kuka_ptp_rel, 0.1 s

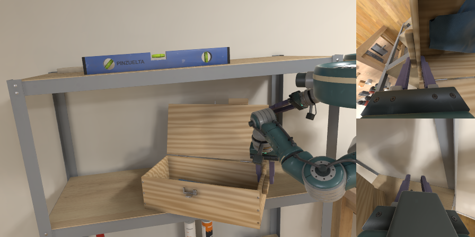R joints 65 60 -57 119 -152 69 -83, 505 -251 235, 91 -6 -40, -29 -79 -54, 29. L joints 58 33 -40 91 72 -102 -34, 400 134 98, 8 -33 -94, 97 23 0, 25. Torso joints 726. Camera 121 933 510, 59 -77 -23, -80 -60 -7

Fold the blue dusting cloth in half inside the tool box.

L: PTP_REL {A1 -0.80, A2 -0.60, A3 -0.10, A4 2.46, A5 -0.14, A6 0.09, A7 2.99}
L: GRIP(0.0)
